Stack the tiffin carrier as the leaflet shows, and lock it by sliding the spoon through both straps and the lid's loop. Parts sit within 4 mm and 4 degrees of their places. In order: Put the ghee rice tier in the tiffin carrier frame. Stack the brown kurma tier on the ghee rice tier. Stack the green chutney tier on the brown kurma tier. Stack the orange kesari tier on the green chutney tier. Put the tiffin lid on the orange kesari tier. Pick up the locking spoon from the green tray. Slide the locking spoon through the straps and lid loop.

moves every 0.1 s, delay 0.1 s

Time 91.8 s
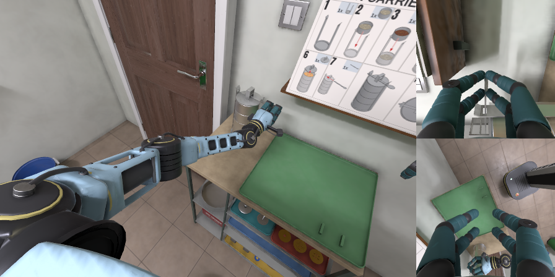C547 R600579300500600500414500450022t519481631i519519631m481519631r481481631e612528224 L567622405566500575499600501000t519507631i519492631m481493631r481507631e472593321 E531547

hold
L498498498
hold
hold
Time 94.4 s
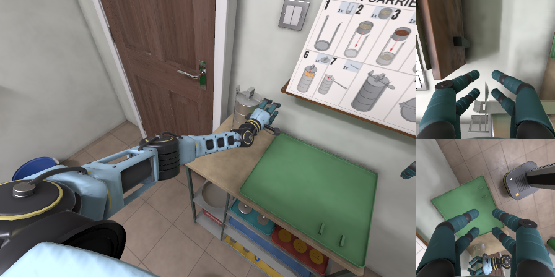C547 R600579300500600500414500450022t519481631i519519631m481519631r481481631e612528224 L566622405567500574500600500019t519518631i519482631m481482631r481519631e472593321 E531547

L515511483
L504511493
L495507502
L489503507
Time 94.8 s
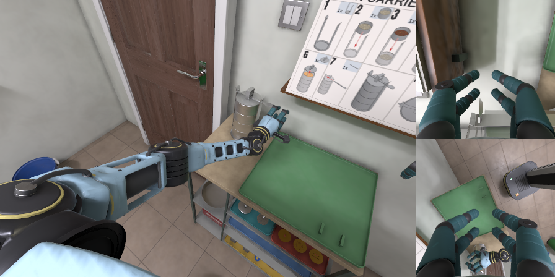C547 R600579300500600500414500450022t519481631i519519631m481519631r481481631e612528224 L572625399567500574500600501019t519518631i519482631m481482631r481519631e477594318 E531547

L488500508
L490499506
hold
hold
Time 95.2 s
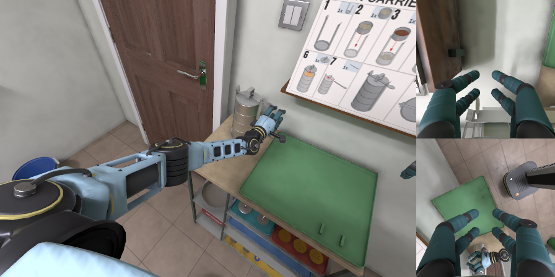C547 R600579300500600500414500450022t519481631i519519631m481519631r481481631e612528224 L569626401567500574500600501019t519518631i519482631m481482631r481519631e476594319 E531547

hold
hold
L502499492t500512500i500488500m500488500r500511500
L505499485500500501500t500515500i500485500m500485500r500515500
L498499476r500513500e480510501
